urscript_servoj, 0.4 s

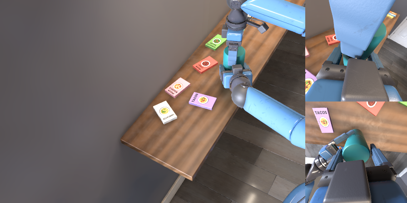R joints -20 31 74 0 -105 -7, 583 -28 146, 0 0 -100, 46 -89 0, 85. L joints -14 5 74 71 -33 -80, 582 -27 79, 64 -69 -34, -73 -68 0, 76. Torso joints 830. Base. Camera 107 727 903, 54 -40 -74, -70 -70 -13
servoj([-0.3572, 0.5449, 1.2885, 0.0026, -1.8312, -0.1208]) # right
rq_move(24) # right
servoj([-0.2436, 0.0811, 1.2862, 1.2424, -0.5747, -1.4016]) # left
rq_move(50) # left
set_torso([0.830])
set_base([0.000, 0.000, 0.0000])

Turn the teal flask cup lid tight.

servoj([-0.3562, 0.5447, 1.2886, 0.0043, -1.8332, -0.6405]) # right
rq_move(81) # right
servoj([-0.2437, 0.0797, 1.2888, 1.2422, -0.5744, -1.4013]) # left
rq_move(90) # left
set_base([0.000, 0.000, -0.0002])
